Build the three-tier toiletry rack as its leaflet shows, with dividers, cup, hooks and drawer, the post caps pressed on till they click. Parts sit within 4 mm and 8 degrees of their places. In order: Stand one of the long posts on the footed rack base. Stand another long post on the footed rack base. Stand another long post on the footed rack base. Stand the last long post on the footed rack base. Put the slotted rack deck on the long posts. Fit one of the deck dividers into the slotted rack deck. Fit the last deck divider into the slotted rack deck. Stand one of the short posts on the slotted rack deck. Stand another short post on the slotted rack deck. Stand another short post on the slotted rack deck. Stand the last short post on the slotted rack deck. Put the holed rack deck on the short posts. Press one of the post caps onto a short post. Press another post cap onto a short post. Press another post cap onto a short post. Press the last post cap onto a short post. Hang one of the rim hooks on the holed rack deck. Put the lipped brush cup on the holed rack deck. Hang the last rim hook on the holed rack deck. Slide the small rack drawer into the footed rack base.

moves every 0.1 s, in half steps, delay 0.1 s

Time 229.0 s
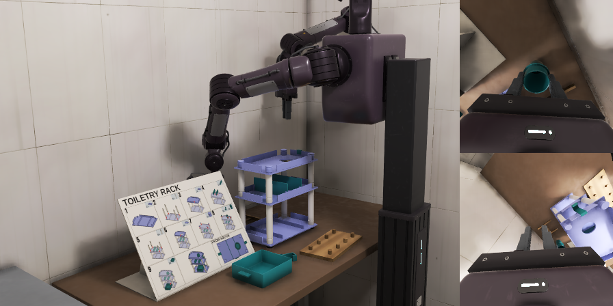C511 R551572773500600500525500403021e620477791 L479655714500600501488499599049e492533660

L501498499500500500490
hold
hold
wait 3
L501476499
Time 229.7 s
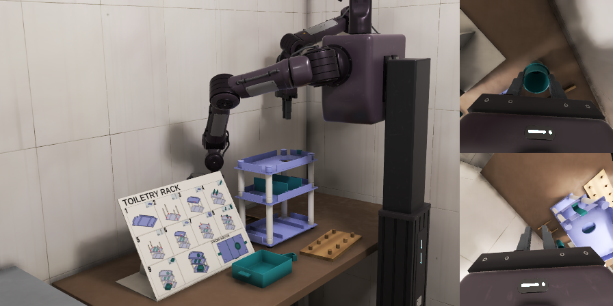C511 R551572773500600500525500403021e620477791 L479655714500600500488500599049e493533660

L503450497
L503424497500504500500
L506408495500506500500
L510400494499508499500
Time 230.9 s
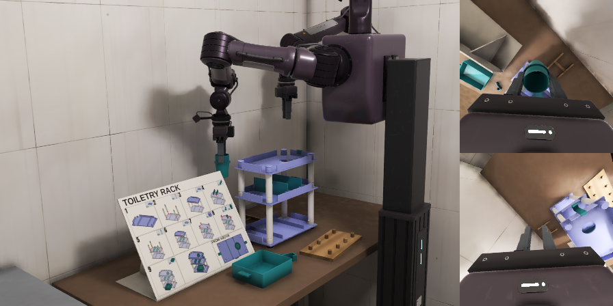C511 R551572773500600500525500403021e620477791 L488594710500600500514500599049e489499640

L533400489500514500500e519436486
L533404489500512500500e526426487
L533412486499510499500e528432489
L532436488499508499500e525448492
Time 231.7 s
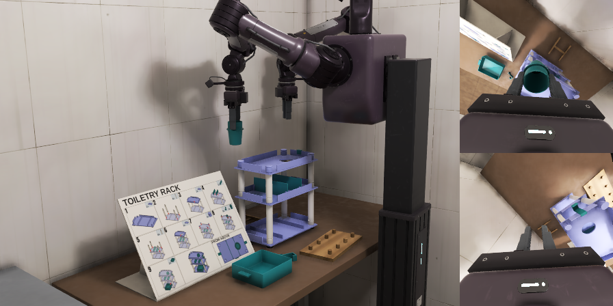C511 R551572773500600500525500403021e620477791 L499570706499600500526500597049e497479634

hold
hold
hold
hold
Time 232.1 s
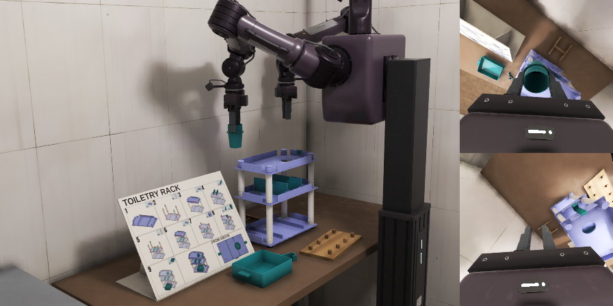C511 R551572773500600500525500403021e620477791 L499572706500600500526500597049e497480634

hold
B494503496
B484507490
B472512483
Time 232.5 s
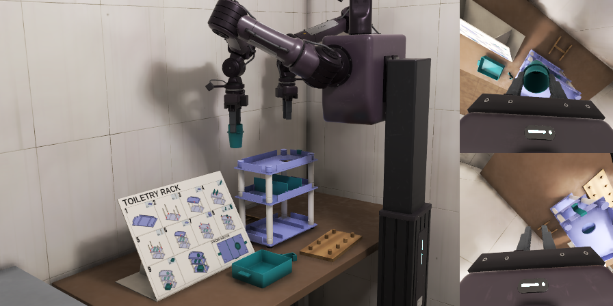C511 R553573772500600500524500403021e623477788 L500573706500600500527500596049e498480633

B462517477
B454522472
B448525469
B445526466
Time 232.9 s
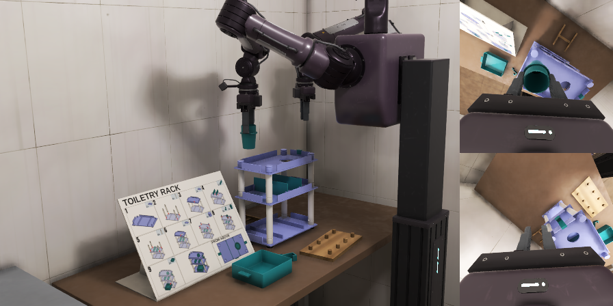C511 R573572756499600500516500401021e643477767 L514572694499600500535500594049e504480623

B444526465
B446526466
B448525468
B454522471
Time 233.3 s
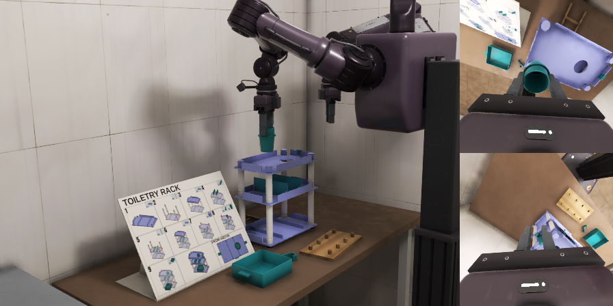C511 R592572735500600500505500400021e663477739 L528572680500600500545500589049e511480611

B462518476
B472513482
B482508489
B493503495
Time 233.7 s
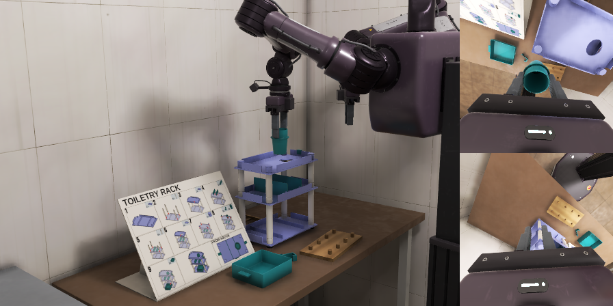C511 R603572722499600501499501400021e673477723 L535572671500600501550499587049e515480604

hold
hold
hold
hold
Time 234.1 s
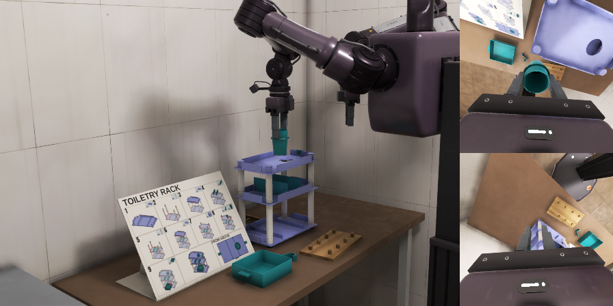C511 R602573724500600500499500400021e674477723 L535572673500600500550500587049e514480604

hold
hold
hold
hold
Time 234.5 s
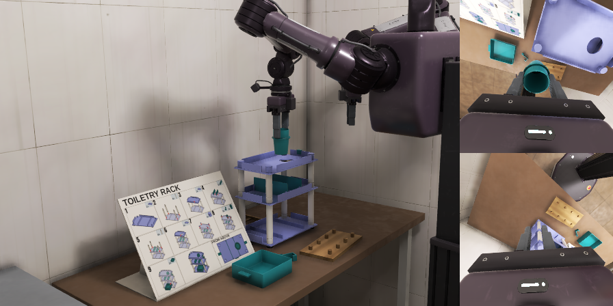C511 R603572722499600500499500400021e674477722 L535572671500600501550500587049e514480603

hold
L506500519500498500500
L512500540500496500500
L516502563500492500500
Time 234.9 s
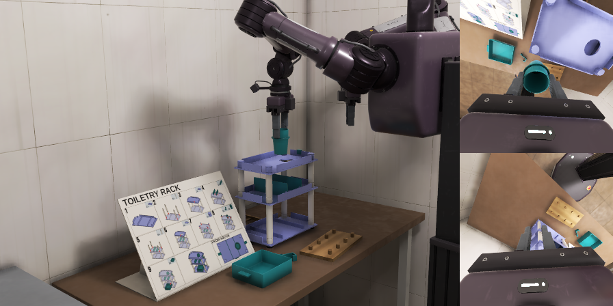C511 R603572723500600500499500400021e674477722 L536572676500600500549500587049e516480608

L518504580501488501500
L520506589501484501500
L519508590500480500500
L519510590501478499500
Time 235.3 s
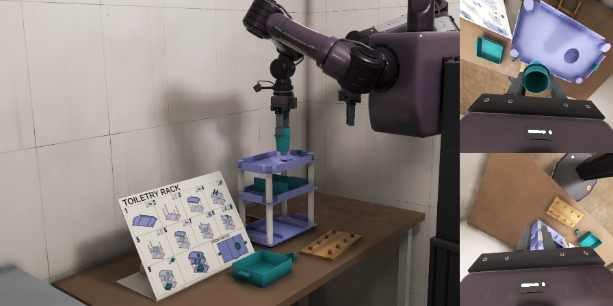C511 R603572723500600500499500400021e674477722 L539574693500600500540501592049e520481622

L519512588503478500500
L518516583501482501500e556522578
L515520577501488501500
L514528557503492500500
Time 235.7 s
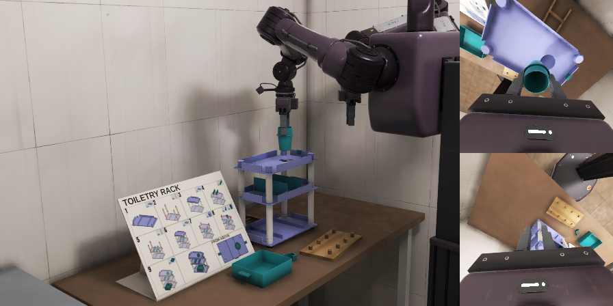C511 R603572723500600500499500400021e674477722 L544578715500600500525500597049e534487643

L508536533
L499536511501498501500
L499530499
L499518496
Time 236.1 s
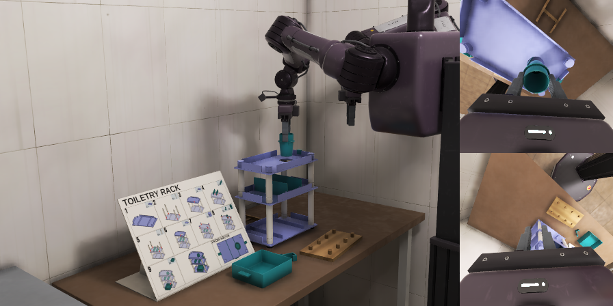C511 R603572723499600500499500400021e674477722 L545586721499600500522500597049e537493648

hold
L500498494
hold
hold
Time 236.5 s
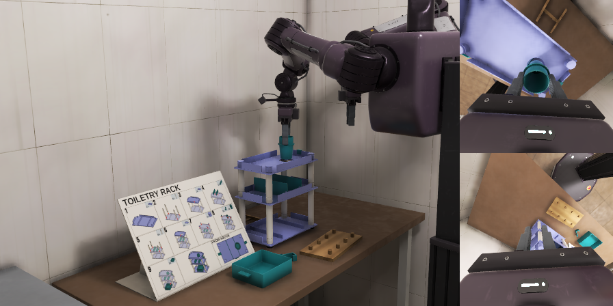C511 R603572723499600500499500400021e674477722 L545587720499600500523500597049e537493648

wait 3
L499498496
L498498494
hold
L500498494
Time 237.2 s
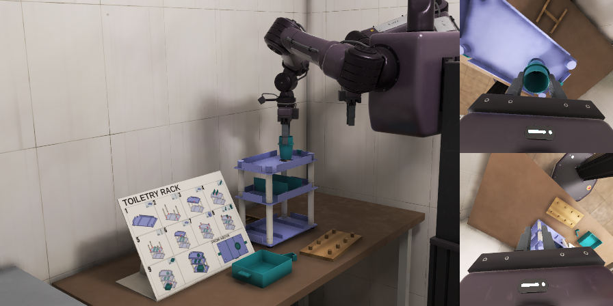C511 R603572723499600500499500400021e674477722 L544587720499600500523500597049e537493648

hold
hold
L502512496501500501500
L503528495
L502534496501500501500
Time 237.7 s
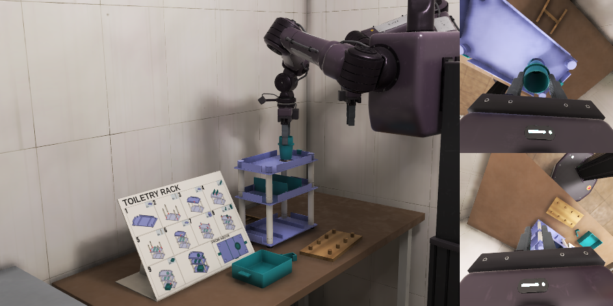C511 R603572723499600500499500400021e674477722 L545589720499600501523500597049e536495648

L500534497
L500534497
L502534496
L502530496501500501500
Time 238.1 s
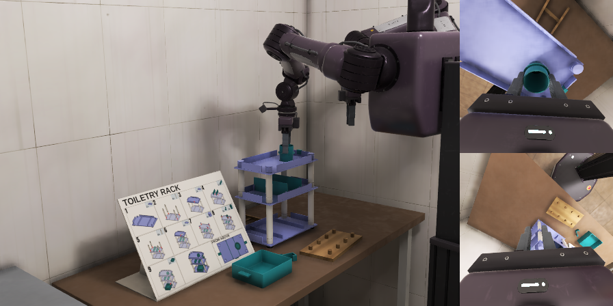C511 R603572723499600500499500400021e674477722 L545597720498600501523500597049e536499650

L502526496
L500514494
L499504496
hold
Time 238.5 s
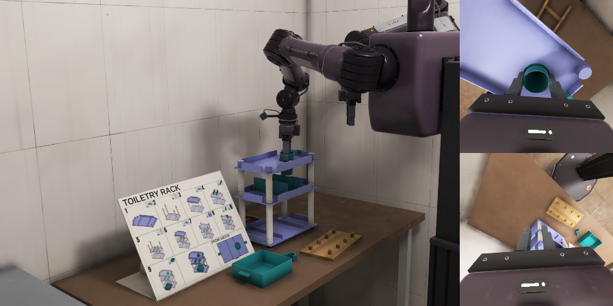C511 R603572723499600500499500400021e674477722 L545601720498600501522499597049e536501650

hold
L500500497500500500515
hold
hold
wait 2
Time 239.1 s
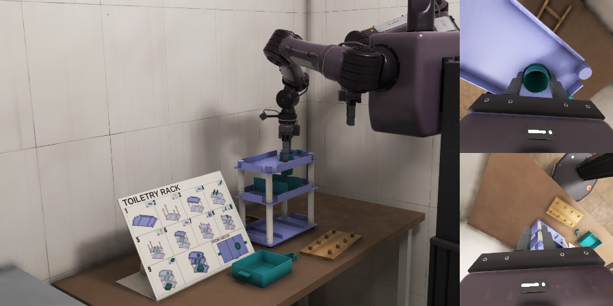C511 R603572723499600500499500400021e674477722 L545601720498600501523499597064e536502650

hold
L499494496
L499476496
L500456494
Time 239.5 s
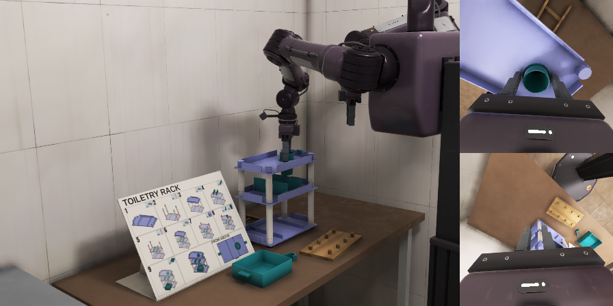C511 R603572723499600500499500400021e674477722 L545599720498600501523499597064e536500650

L497438481500498497500
L494432463502494496464e477454465
L485440438503492495500e457456442
L477452414502492493500
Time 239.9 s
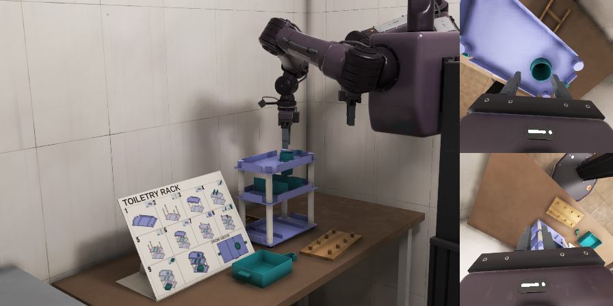C511 R603572723499600500499500400021e674477722 L544587715499600502520498598064e532493645

L472466399502490490500
L474480395503490489500
L474490395503488489500
L474494395502486487500
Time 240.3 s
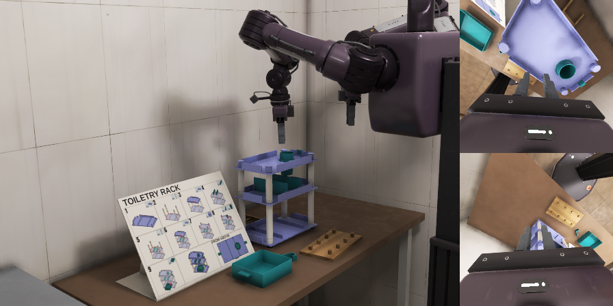C511 R603572723500600500499500400021e674477722 L537581690507600506510493599028e514489617

L474502395502484485500
L476510395502482482500e469528381
L478524400502482482500e480536384
L480538405504482480500e491548390
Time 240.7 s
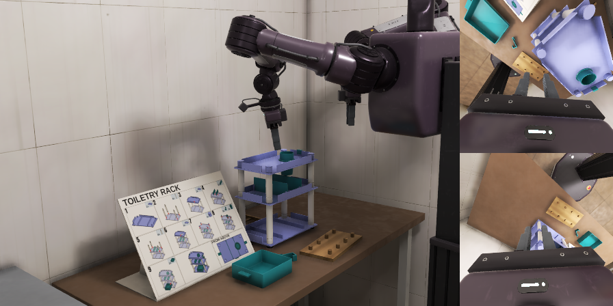C511 R603572723500600500499500400021e674477722 L532582670517598510498490599028e508493596

L482556414503480479500e497560401
L485568425500480479500e502566421
L489582440500480479500
L491592454501482480500
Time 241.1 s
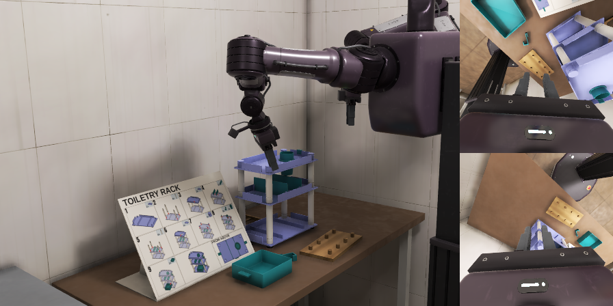C511 R603572723500600500499500400021e674477722 L528596653531594515481490598028e507506572

L496598469500484482500
L500600476498484483500e494540508
L502602485500486484500e495544521
L503604492499488487500
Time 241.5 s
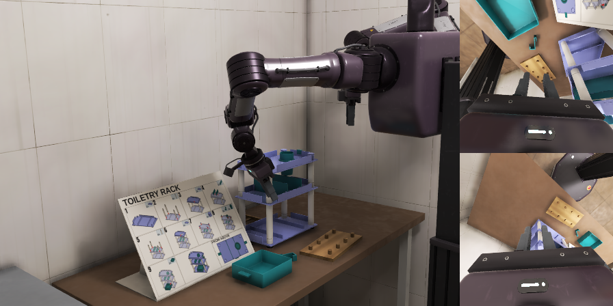C511 R603572723500600500499500400021e674477722 L527621646544588520467495594028e507518569

L503604497499490490500
L504604502499490490500
L504602502500492492500
L506594500502494493500
